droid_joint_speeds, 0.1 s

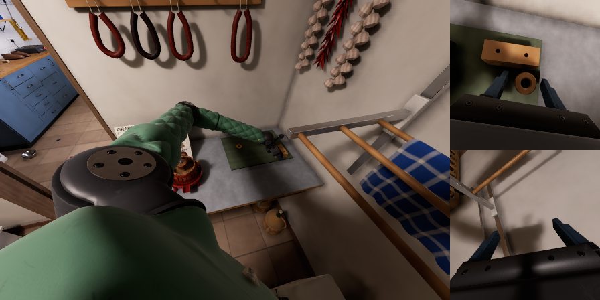R joints 59 143 -24 131 -66 69 -121, 334 -597 1637, 59 -32 -74, 67 71 23, 110. L joints 62 49 -92 84 -110 30 5, 878 310 832, 47 -33 -82, -58 -81 0, 66. Torso joints 858. Base. Head 46 46. Camera 113 57 1619, 48 50 -72, 72 -70 0

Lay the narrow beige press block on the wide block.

[0.00, 0.00, 0.00, 0.00, 0.00, 0.00, 0.00, 0.00, 0.00, 0.00, 0.00, -0.02, 0.10, 0.00, -0.07, 0.76, 0.000, 0.000, 0.000, 0.00, 0.00, 0.00]
